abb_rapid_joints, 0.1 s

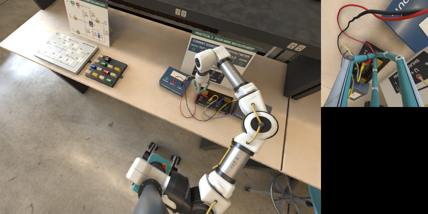R joints 123 11 -111 64 -71 95 -139, 642 -14 83, 3 -20 -98, 99 12 0, 2, tips 0 -5 200, 8 5 200, -6 6 201. Torso joints 234. Base. Camera 160 23 850, 31 18 -93, 48 -88 0
MoveAbsJ [122.6,10.6,-110.9,64.0,-71.1,94.6,-138.6], vmax, fine, tool0;
g_MoveTo 2.4;
Set_thumb [0.0,-4.9,200.3];
Set_index [8.4,5.0,199.8];
Set_middle [-5.9,5.6,200.9];
Set_torso [233.6];
Set_base [0.0,0.0,0.0];

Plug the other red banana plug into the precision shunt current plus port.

MoveAbsJ [122.3,11.7,-110.8,67.4,-71.0,93.9,-135.2], vmax, fine, tool0;
g_MoveTo 0.0;
Set_thumb [0.0,6.3,196.2];
Set_index [-4.0,-2.3,195.5];
Set_middle [6.4,-3.7,194.8];
Set_base [-0.2,0.1,0.0];
